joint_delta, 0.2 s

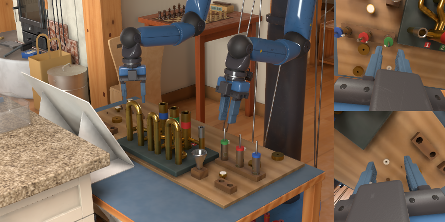R joints -4 15 84 6 -94 -47, 545 -164 131, 8 11 -99, 79 -62 0, 56. L joints 5 2 105 1 -94 -5, 496 248 166, 24 0 -97, 0 -100 0, 28. Torso joints 750. Base. Camera 1668 1336 829, -60 -71 -37, -75 66 -3

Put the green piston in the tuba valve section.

R551519421475527364500 B500500500
